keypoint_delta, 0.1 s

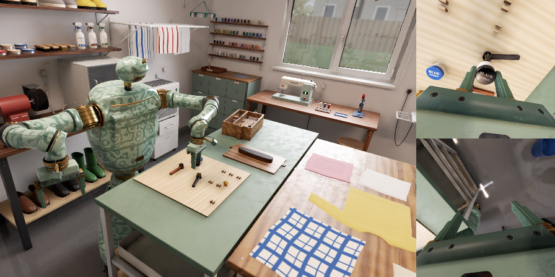R -444 583 720, 1 100 0, -77 0 -64, 110. L -16 674 1142, 1 100 -2, -45 -1 -89, 40. Base. Camera 757, 3 42 91, 100 -7 0

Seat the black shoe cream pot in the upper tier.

R500500500500500500500500500 L521488557504502510497500495 B500500500
